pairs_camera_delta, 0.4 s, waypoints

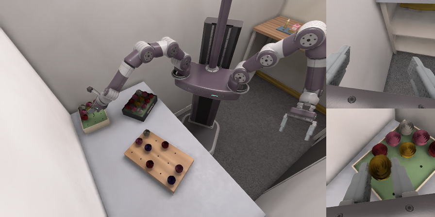R -435 2 997, -72 37 59, 13 -76 64, 34. L 641 124 805, -34 94 9, -60 -29 74, 94. Base. Camera 904, -5 -64 -77

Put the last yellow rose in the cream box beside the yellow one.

R: position x=-29 y=+2 z=+45 rotation rx=+0.7 ry=+1.4 rz=+2.6 grip=-2 | L: position x=+1 y=+0 z=+0 rotation rx=-0.1 ry=+0.0 rz=+0.0 | base forward=+0 left=+0 turn_left=+0.0
